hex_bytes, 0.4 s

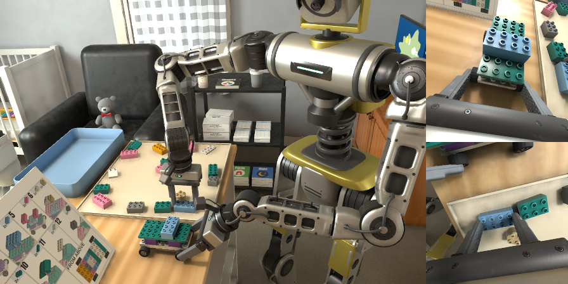R -123 646 847, 0 100 0, -98 0 17, 56. L -107 664 694, -75 64 13, 18 0 98, 89. Base. Camera 686, -3 47 88, 100 6 0

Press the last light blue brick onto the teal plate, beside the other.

8017F976F8058197FF93E8008008008008008005D1800800800
